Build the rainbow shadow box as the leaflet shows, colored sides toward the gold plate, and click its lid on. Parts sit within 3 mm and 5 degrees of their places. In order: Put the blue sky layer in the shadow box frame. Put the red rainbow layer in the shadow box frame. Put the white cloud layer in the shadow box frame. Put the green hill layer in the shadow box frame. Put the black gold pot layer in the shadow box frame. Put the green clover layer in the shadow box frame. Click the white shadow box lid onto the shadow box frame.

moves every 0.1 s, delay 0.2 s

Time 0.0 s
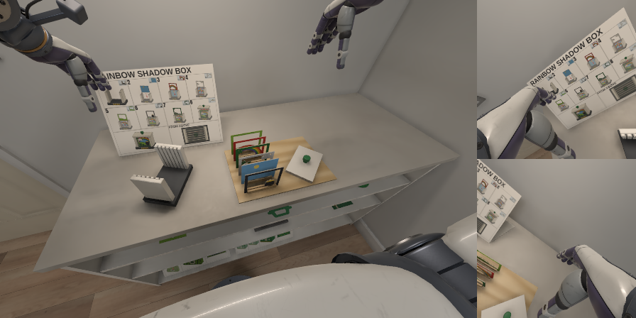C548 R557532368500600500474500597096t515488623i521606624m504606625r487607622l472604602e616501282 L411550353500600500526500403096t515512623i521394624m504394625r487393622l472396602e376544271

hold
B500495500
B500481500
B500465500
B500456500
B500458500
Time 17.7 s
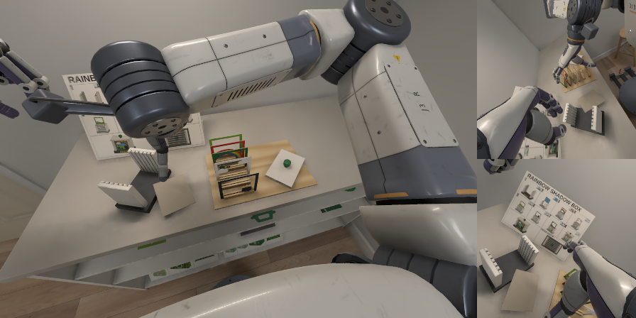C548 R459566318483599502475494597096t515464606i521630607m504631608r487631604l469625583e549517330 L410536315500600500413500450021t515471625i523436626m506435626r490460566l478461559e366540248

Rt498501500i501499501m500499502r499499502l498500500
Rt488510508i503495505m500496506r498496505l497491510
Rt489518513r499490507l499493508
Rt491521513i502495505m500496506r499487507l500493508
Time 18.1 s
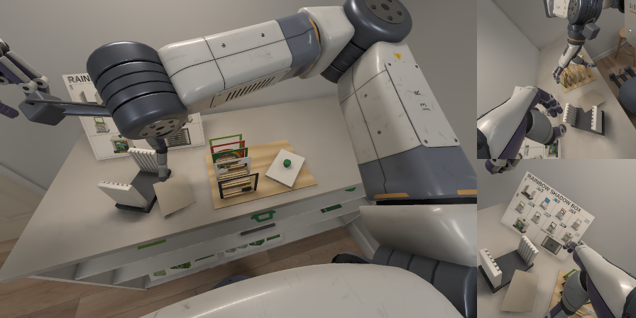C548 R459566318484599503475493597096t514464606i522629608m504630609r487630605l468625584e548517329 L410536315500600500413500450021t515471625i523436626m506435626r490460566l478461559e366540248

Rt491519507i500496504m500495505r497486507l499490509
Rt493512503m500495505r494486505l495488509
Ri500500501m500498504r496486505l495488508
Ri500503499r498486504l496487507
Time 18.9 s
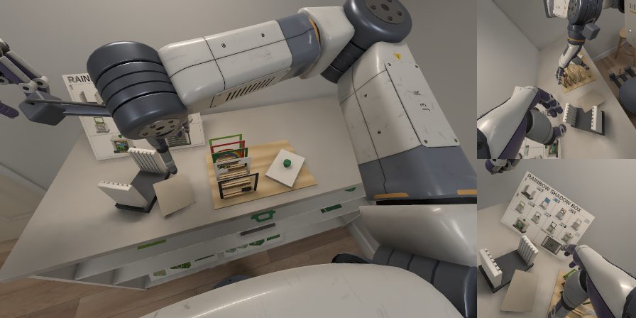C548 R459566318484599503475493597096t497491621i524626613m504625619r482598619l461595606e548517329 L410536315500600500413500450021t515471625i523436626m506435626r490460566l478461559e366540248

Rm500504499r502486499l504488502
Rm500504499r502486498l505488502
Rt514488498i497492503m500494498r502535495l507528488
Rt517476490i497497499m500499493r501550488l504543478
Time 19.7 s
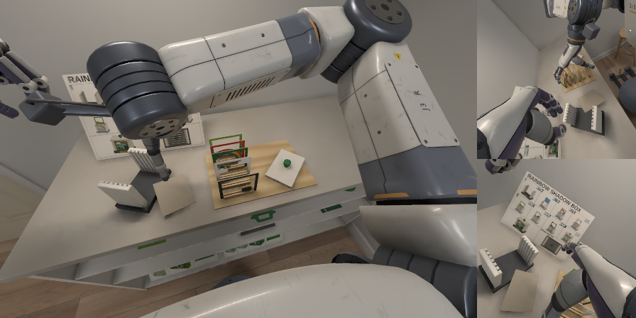C548 R459566318484599503475493597096t513468611i521627610m504629611r486626608l468619590e548517329 L410536315500600500413500450021t515471625i523436626m506435626r490460566l478461559e366540248

Rl500503497
Rt499500498l500501498
Rt500500499
Rt505506508r498496505l496493508
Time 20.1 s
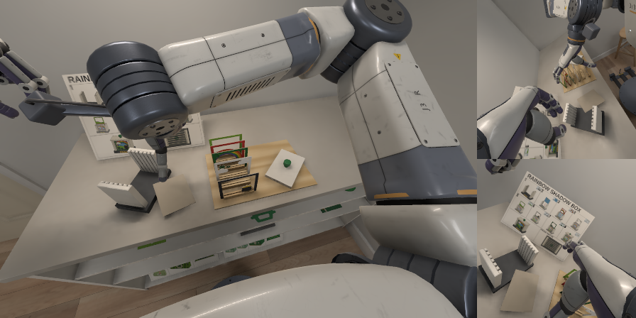C548 R459566318484599503475493597096t515464607i521629607m504631608r487631604l469625584e548517329 L410536315500600500413500450021t515471625i523436626m506435626r490460566l478461559e366540248

Rt506515513r498491507l499491509
Rt507520514r498487507l499492508
Rt510517509r497486507l499490509
Rt510510505r495486506l495488508
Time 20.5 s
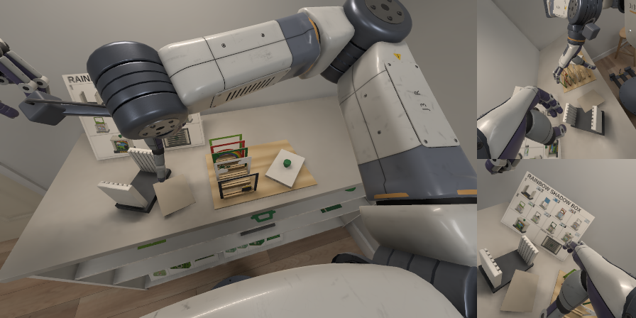C548 R459566318484599503475493597096t520473616i521629607m504631608r486625609l468615594e548517329 L410536315500600500413500450021t515471625i523436626m506435626r490460566l478461559e366540248

Rr496486505l496488508
Rr498486504l496487507
Rr501486503l497487506
Rr501486502l498486505
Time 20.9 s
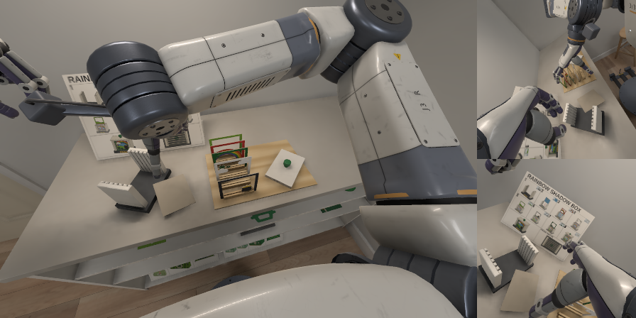C548 R459566318484599503475493597096t530486622i521629607m504631608r481607616l464602604e548517329 L410536315500600500413500450021t515471625i523436626m506435626r490460566l478461559e366540248

Rr502486501l500487504
Rr502486500l503487503
Rr502486499l504488502
Rr502486499l505488501
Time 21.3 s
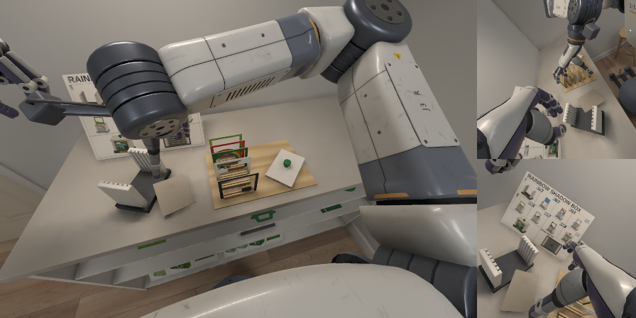C548 R459566318484599503475493597096t530486622i521629607m504631608r483590619l462585610e548517329 L410536315500600500413500450021t515471625i523436626m506435626r490460566l478461559e366540248

R500502500r502487498l505488500
R499512499499498500500r502487497l505488500
R497523499498496500500r502487496l505488499
R496533499497495500500r501488496l505488498
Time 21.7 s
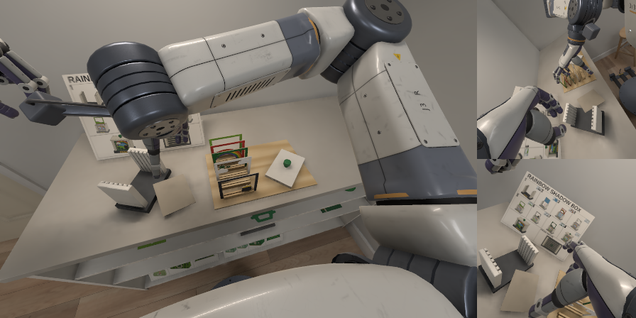C548 R459567318484599503475493596096t530486622i521629607m504631608r485573617l468570612e548517329 L410536315500600500413500450021t515471625i523436626m506435626r490460566l478461559e366540248

R495536500497494501500r501488495l505489497
R495538500497494501500r501489494l505489497e500522508
R496538499497494500500r502489494l504489496
R496538499497494500500r502490493l504489495
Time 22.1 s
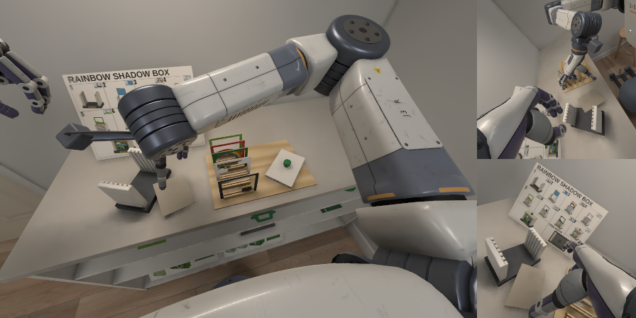C548 R458579317483599498468497595096t530486622i521629607m504631608r487557612l474555609e548524332 L410536315500600500413500450021t515471625i523436626m506435626r490460566l478461559e366540248

R495538499497494500500r502490492l504490494
R495538500497494500500r501491492l504490494
R495538500497494500500r501492492l504492494e499524505
R496536499497494500500r502492491l503494495e500521504
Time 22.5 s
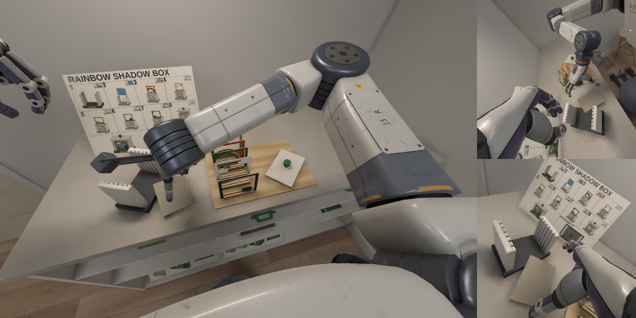C548 R456593317484598493460500592096t530486622i521629607m504631608r489545603l479542603e548533335 L410536315500600500413500450021t515471625i523436626m506435626r490460566l478461559e366540248

R497531499497495500500r501493491l502497496
R498519499r501494491l502498497
R499508500r500494490l502499497
Rr500495490l502499497
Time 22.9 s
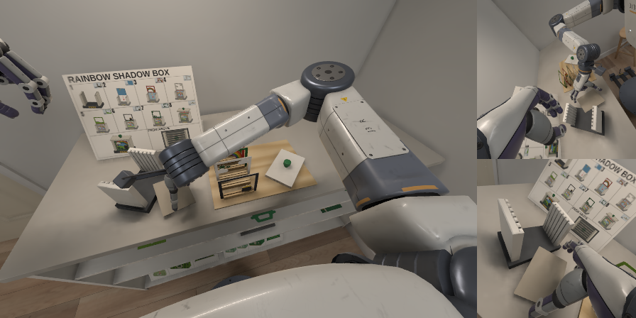C548 R455606316485598487454504589096t530486622i521629607m504631608r491535592l481534597e547541336 L410536315500600500413500450021t515471625i523436626m506435626r490460566l478461559e366540248

Rr500495490l502499497
Rr501497491l502499497
R499502501501500499500r500499497l502500499
R498507502502499497500r500499497l502500499
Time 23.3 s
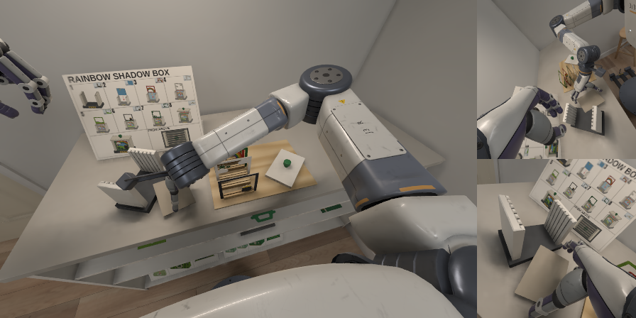C548 R454607316485598487454504589096t530486622i521629607m504631608r491529581l482532593e547543337 L410536315500600500413500450021t515471625i523436626m506435626r490460566l478461559e366540248

R497511502503498496500r500500498l502500499
R497512501503498495500r500499497
R497512501503499497500r500500498
R498513500r500500498
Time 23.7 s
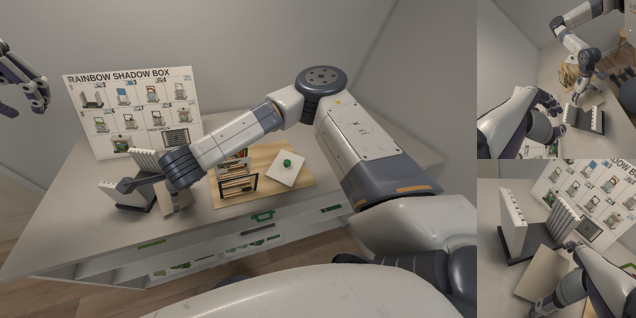C548 R454610317489599490452504588096t530486622i521629607m504631608r491529577l482531591e545543336 L410536315500600500413500450021t515471625i523436626m506435626r490460566l478461559e366540248

R499513499l501501499
R499511500500500500500r500500498
R499509500
R499506500r500500498l502500499
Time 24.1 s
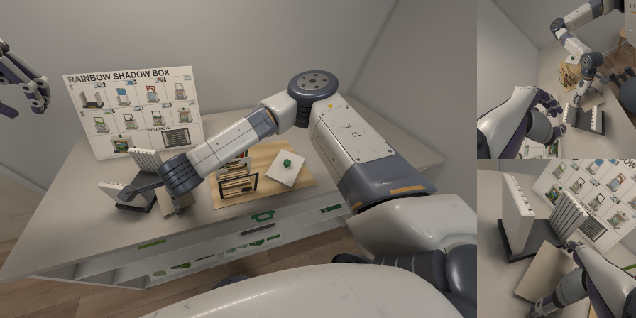C548 R453615317491599492452503588096t530486622i521629607m504631608r491529575l482531590e542545336 L410536315500600500413500450021t515471625i523436626m506435626r490460566l478461559e366540248

Rl502500498
hold
Rr500500499
Rl502500499
Rr500501499l502500499
Rt499501501i502499502m500499502
Rt497501501i501499502r500500499l502500499
Rt497508503i502496503m500497502r500500499
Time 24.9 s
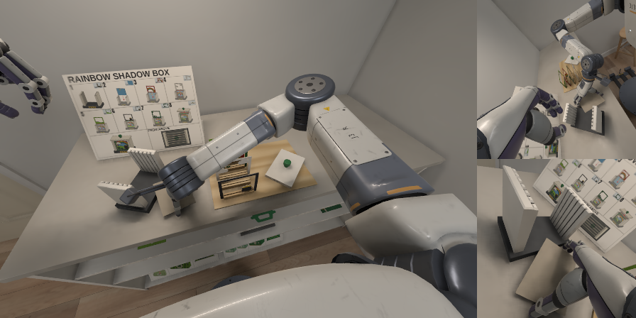C548 R453617317491599491452503588096t530486622i521629607m504631608r491530572l482530587e541547336 L410536315500600500413500450021t515471625i523436626m506435626r490460566l478461559e366540248

Rm500496502
Rt499504501i500496502m500496502l501500499
Rt498499500i500496502m500496502r500501499
R500501500t497499500m500497502
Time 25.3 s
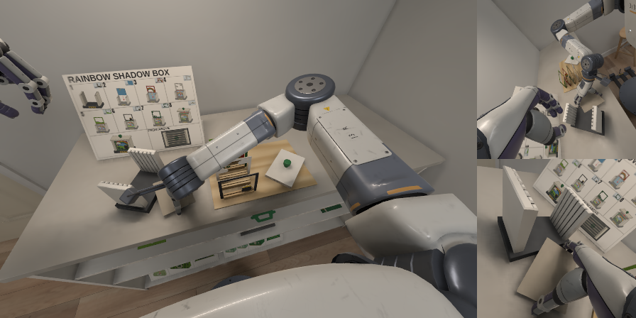C548 R453616317491599491452503588096t527492624i523626610m504627611r491530572l482530587e541547336 L410536315500600500413500450021t515471625i523436626m506435626r490460566l478461559e366540248

Rt500501500m500497502l502500499
Rt500501500m500497501r500500499
Rm500497501l502500499
Rt496501500m500497501
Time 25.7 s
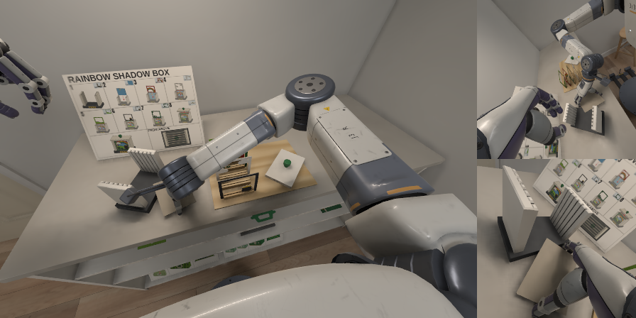C548 R453617317491599491452503588096t526490624i523624611m504623614r491531571l482529586e541547336 L410536315500600500413500450021t515471625i523436626m506435626r490460566l478461559e366540248

Rt495501501r500501499
Rm499498502l502500499
Rt497502501i500498502
Rt501503500i500497501r499500499
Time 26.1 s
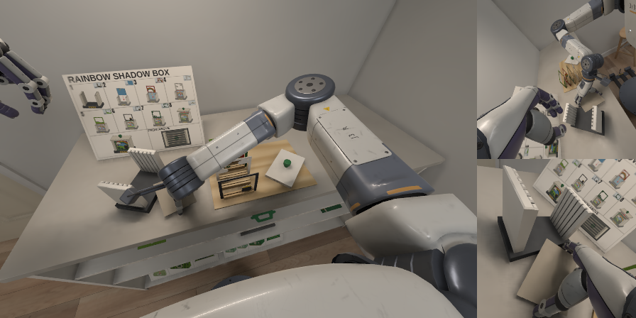C548 R453617317491599491452503588096t523489623i523623612m504621614r491531569l482529585e541547336 L410536315500600500413500450021t515471625i523436626m506435626r490460566l478461559e366540248

R500499500i500497501r499500499
R501498500t502503501e501495500
R501496500t495503502i500499501r500501499
R501494500
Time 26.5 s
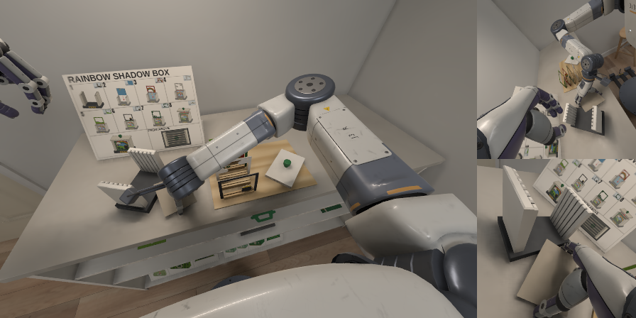C548 R453616317491599491452503588096t524489623i523621612m503620616r491532568l483529585e541547336 L410536315500600500413500450021t515471625i523436626m506435626r490460566l478461559e366540248

R501492500t502502501i499499501
R502490501t502500500i500498501r500500499
R502487501
R502486501t502499499
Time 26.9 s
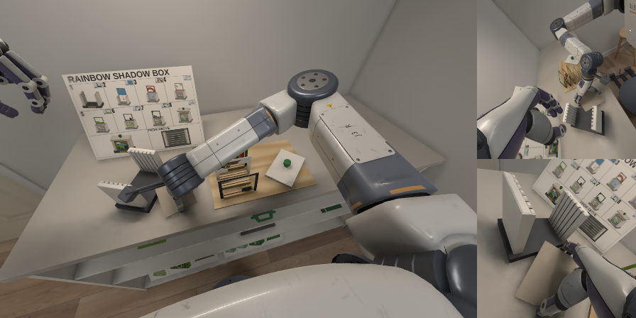C548 R453613317491599492452503588096t523491624i523620613m503620616r491533568l483529585e542544336 L410536315500600500413500450021t515471625i523436626m506435626r490460566l478461559e366540248

R502488500t501500500
R501494500t499500500l501501499
Rt497500500
Rt498500500
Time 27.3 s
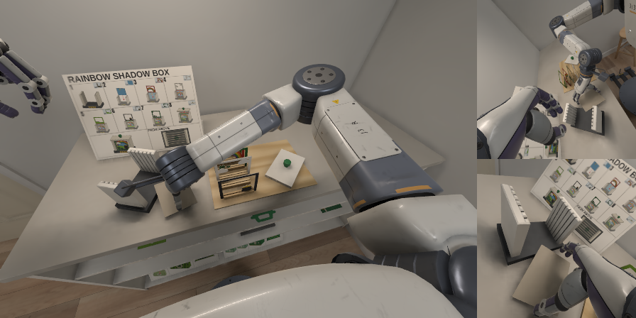C548 R454609317491599491452503588096t524491624i523619614m503620616r491533567l483529584e543542336 L410536315500600500413500450021t515471625i523436626m506435626r490460566l478461559e366540248

R500500500t498500500l502500499
R501499500t498500500l502500498
R507494501497498500500t499500500
R513489503495497499500
R517486505492496499500l501500499e528492501
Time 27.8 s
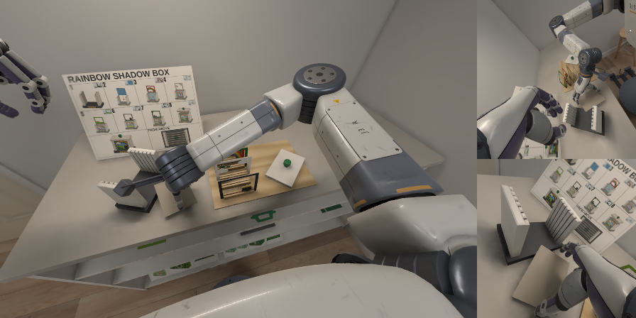C548 R454609317491599491452503588096t520491624i523619614m503620616r491533567l483529583e544542336 L410536315500600500413500450021t515471625i523436626m506435626r490460566l478461559e366540248

R518485504492495499500e529491500
R518485504492495499500e529491499
R516486503493496499500l502500499
R511491502495498500500
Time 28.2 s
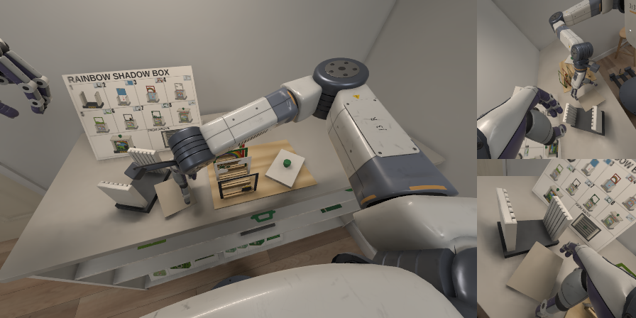C548 R461604318493598482447512584096t520491624i523619614m503620616r491533567l482529582e553540336 L410536315500600500413500450021t515471625i523436626m506435626r490460566l478461559e365540248

hold
hold
hold
hold
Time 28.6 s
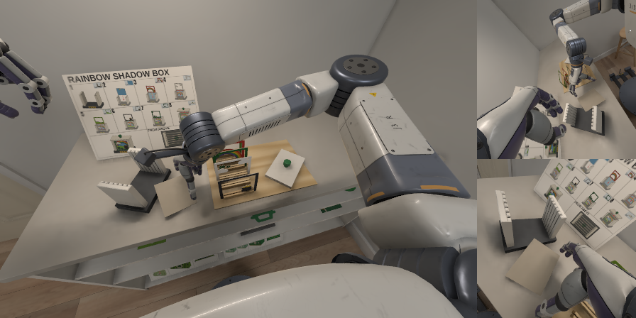C548 R464601318493597476445516582096t520491624i523619614m503620616r491533567l483529581e560538336 L410536315500600500413500450021t515471625i523436626m506435626r490460566l478461559e365540248

B500500501
R500500501 B500499502
B500497504
R500500501500501499500 B500496506
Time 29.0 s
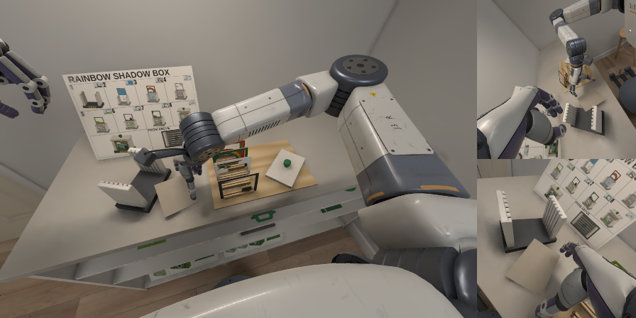C548 R464601318493597476445516582096t520491624i523619614m503620616r491533567l483529581e560538336 L410536315500600500413500450021t515471625i523436626m506435626r490460566l478461559e366540248

R501500501500502500500 B500495507
R501500501500502500500 B500494508
R500500501500502500500 B500493510
R500500502500503500500 B500492512
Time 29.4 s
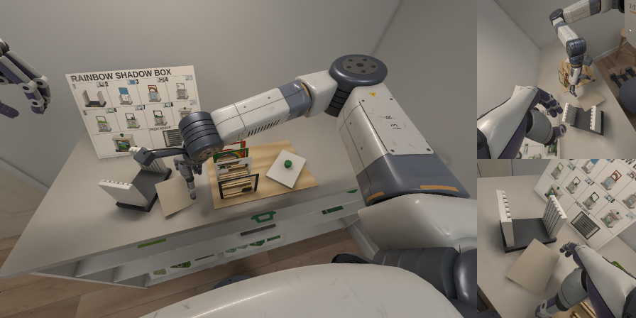C548 R465601319493597476446517583096t520491624i523619614m503620616r491533567l483529581e560538336 L410536315500600500413500450021t515471625i523436626m506435626r490460566l478461559e366540248

R500500502500503500500 B500491514
R500500502500503500500 B499490515
R501500502500503500500 B499490516
R501500502500504500500 B500489517
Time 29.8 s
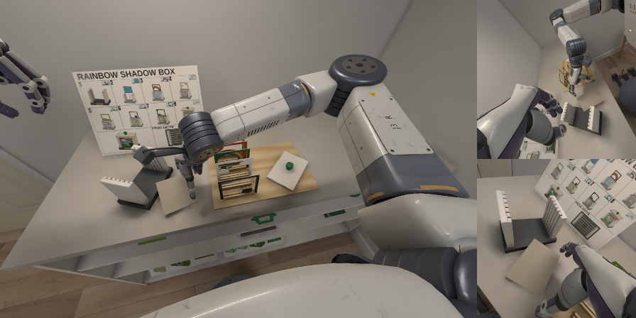C548 R464601319493597476449517584096t520491624i523619614m503620616r491533567l483529581e560538336 L410536315500600500413500450021t515471625i523436626m506435626r490460566l478461559e365540249

R500500504500504500500 B499488518
R500501505500504500500 B498487519
R500500503500504500500 B499485521
R501500503500505500500 B499485522
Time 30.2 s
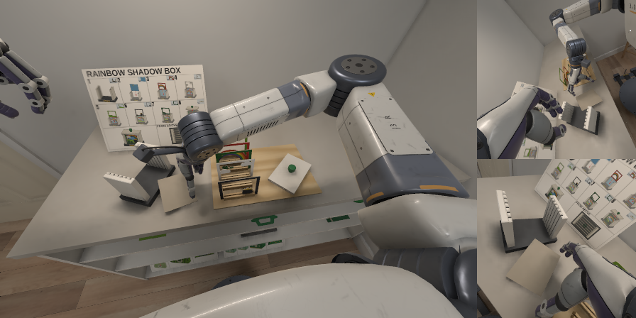C548 R465601321492597477453517587096t520491624i523619614m503620616r491533567l483529581e560538335 L410536315500600500413500450021t515471625i523436626m506435626r490460566l478461559e365540249

R501500505500505500500 B498485523
R501500506500505500500 B498485523
R500500505500505500500 B497484523
R500500506500505500500 B497483524
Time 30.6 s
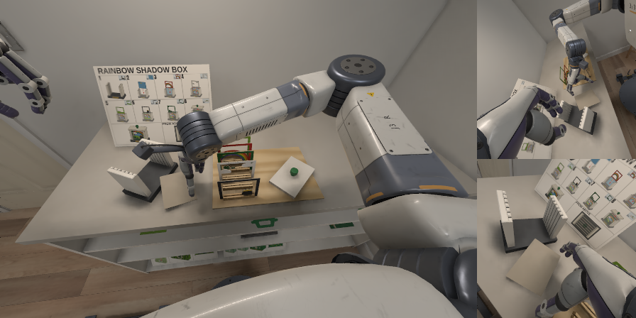C548 R465601323490597477459517590096t520491624i523619614m503620616r491533567l483529581e559538336 L410536315500600500413500450021t515471625i523436626m506435626r490460566l478461559e366540248

R501500506500506500500 B497483525
R501500508500506500500 B496483526
R500500508500506500500 B496483526
R500500507500505500500 B496482526
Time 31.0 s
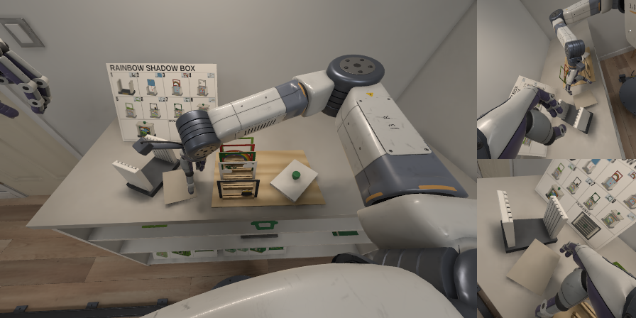C548 R465601325488597478465517592096t520491624i523619614m503620616r491533567l483529581e559538335 L410536315499600500413500450021t515471625i523436626m506435626r490460566l478461559e365540249

R501500508500505500500 B495482526
R502500508500505500500 B495483525
R502500509500506500500 B495483525
R501500509500506500500 B494484525
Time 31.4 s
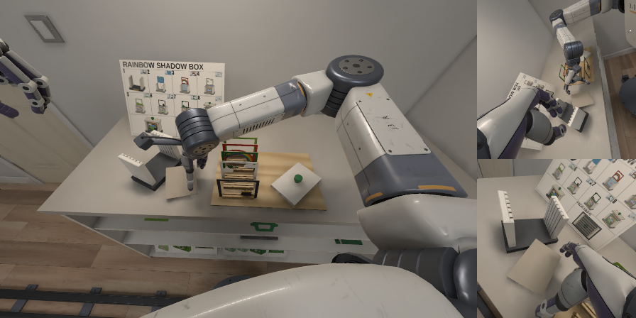C548 R465601328487597479472517594096t520491624i523619614m503620616r491533567l483529581e558538336 L410536315500600500413500450021t515471625i523436626m506435626r490460566l478461559e365540249

R501500510500506500500 B494484525
R502500509501505500500 B494484525
R502500510500505500500e500496499 B494484524
R503500509500505500500 B494485523
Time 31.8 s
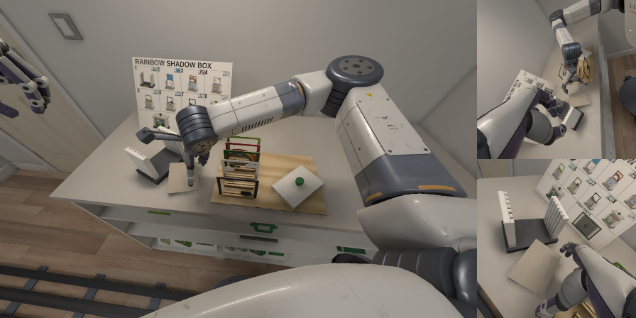C548 R465601331485597480479517596096t520491624i523619614m503620616r491533567l483529581e559538336 L410536315500600500413500450021t515471625i523436626m506435626r490460566l478461559e365540250

R502499510500505500500 B494486523
R503500509500505500500 B494487522
R502500509500505500500 B494487521
R503500508500504500500 B494488520
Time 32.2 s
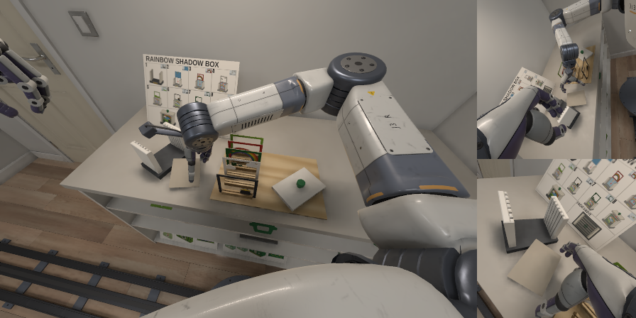C548 R466600335484597481485517597096t520491624i523619614m503620616r491533567l483529581e559537336 L410536315500600500413500450021t515471625i523436626m506435626r490460566l478461559e365540249

R503500508500504500500 B494489519
R503500508500503500500 B494490517
R502500508500503500500 B495490516
R502500507501503500500 B495491515
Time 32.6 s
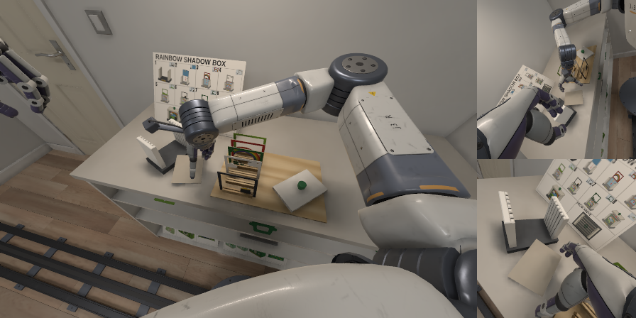C548 R468601338483597482491517598096t520491624i523619614m503620616r491533567l483529581e560538336 L410536315500600500413500450021t515471625i523436626m506435626r490460566l478461559e366540248

R502501507500503500500 B495493513
R502500505500503500500 B496493512
R502500504500503500500 B497494510
R502500505 B497495509
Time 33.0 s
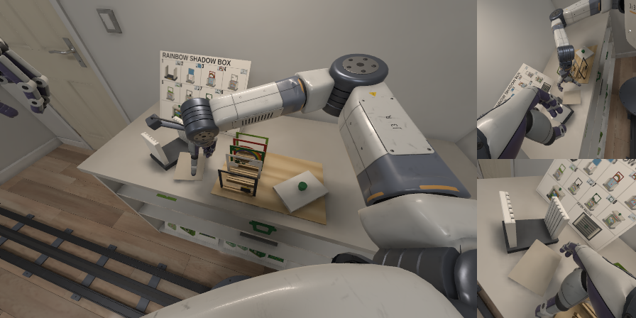C548 R468601341482597482495517598096t520491624i523619614m503620616r491533567l483529581e560538336 L410536315499600500413500450021t515471625i523436626m506435626r490460566l478461559e365540249

R502500504 B497496507
R501500503500501500500 B498497506
B499498504
B499499503
